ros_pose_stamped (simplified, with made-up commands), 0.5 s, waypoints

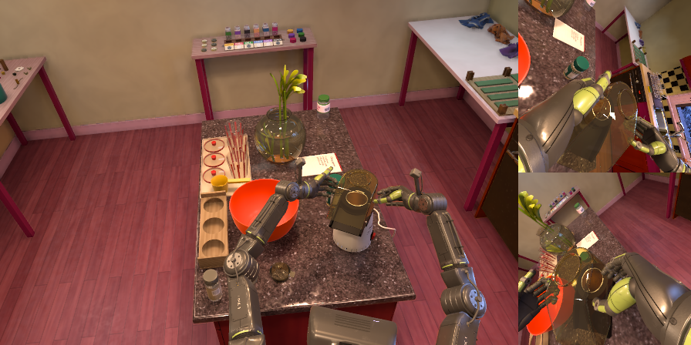R 727 -63 1217, 8 88 -48, 90 -27 -33, 50, tips 15 15 124, 21 79 126, 4 80 125, -12 80 122, -27 82 109. L 729 72 1242, 14 -97 -21, -87 -22 45, 0, tips 65 -96 79, 23 -80 105, 5 -85 111, -13 -78 106, -31 -68 92. Base. Camera -341 28 2267, 71 23 -66, 24 -97 -7
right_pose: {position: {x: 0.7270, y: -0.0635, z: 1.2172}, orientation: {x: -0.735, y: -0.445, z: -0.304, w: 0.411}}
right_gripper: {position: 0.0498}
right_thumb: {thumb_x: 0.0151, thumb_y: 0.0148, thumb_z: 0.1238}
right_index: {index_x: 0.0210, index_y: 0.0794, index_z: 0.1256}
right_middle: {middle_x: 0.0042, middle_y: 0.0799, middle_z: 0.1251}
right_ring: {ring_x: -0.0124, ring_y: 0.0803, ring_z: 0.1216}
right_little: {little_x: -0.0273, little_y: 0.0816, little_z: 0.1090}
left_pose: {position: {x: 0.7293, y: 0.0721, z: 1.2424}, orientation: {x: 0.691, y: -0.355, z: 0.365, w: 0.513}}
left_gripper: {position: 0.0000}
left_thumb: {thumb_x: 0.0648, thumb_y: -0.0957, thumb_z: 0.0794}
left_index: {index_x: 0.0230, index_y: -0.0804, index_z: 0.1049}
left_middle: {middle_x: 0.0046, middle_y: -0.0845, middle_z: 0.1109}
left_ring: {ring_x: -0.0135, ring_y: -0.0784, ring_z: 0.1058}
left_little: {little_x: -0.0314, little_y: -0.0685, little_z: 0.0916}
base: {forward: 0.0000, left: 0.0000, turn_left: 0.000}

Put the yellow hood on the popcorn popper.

right_pose: {position: {x: 0.7249, y: -0.0555, z: 1.2170}, orientation: {x: -0.728, y: -0.453, z: -0.301, w: 0.417}}
right_gripper: {position: 0.0352}
right_thumb: {thumb_x: 0.0163, thumb_y: 0.0159, thumb_z: 0.1248}
right_index: {index_x: 0.0226, index_y: 0.0709, index_z: 0.1246}
right_middle: {middle_x: 0.0042, middle_y: 0.0797, middle_z: 0.1250}
right_ring: {ring_x: -0.0124, ring_y: 0.0806, ring_z: 0.1216}
right_little: {little_x: -0.0273, little_y: 0.0825, little_z: 0.1093}
left_pose: {position: {x: 0.7265, y: 0.0623, z: 1.2416}, orientation: {x: 0.684, y: -0.360, z: 0.361, w: 0.522}}
left_thumb: {thumb_x: 0.0648, thumb_y: -0.0956, thumb_z: 0.0794}
left_middle: {middle_x: 0.0048, middle_y: -0.0838, middle_z: 0.1145}
left_ring: {ring_x: -0.0132, ring_y: -0.0788, ring_z: 0.1059}
left_little: {little_x: -0.0314, little_y: -0.0684, little_z: 0.0915}
base: {forward: 0.0002, left: -0.0001, turn_left: 0.000}
